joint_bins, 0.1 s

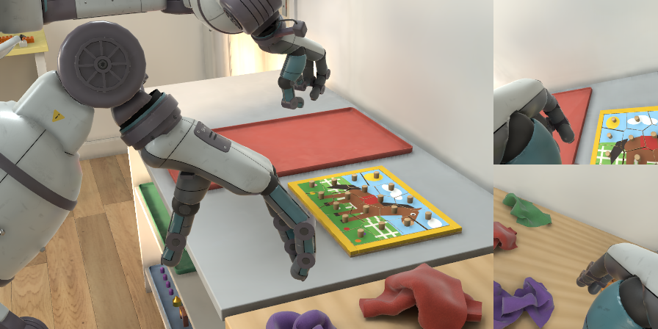R joints 63 54 -8 118 53 -98 27, 681 -398 263, 0 0 -100, 100 0 0, 119, tips 21 -14 152, 30 130 154, 6 130 155. L joints 115 44 -83 112 53 -115 117, 735 222 225, 4 3 -100, -52 -85 -5, 17, tips 24 -32 133, 25 -84 135, 9 -55 92. Torso joints 409. Base. Camera 787 -1025 654, -13 90 -41, 99 12 -4

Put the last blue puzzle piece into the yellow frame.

128 128 128 128 128 128 128 255 128 128 128 128 128 128 128 128 128 134 127 121 133 134 128 136 37 128 128 128 128 128 128 128 128 128 128 128 128 128
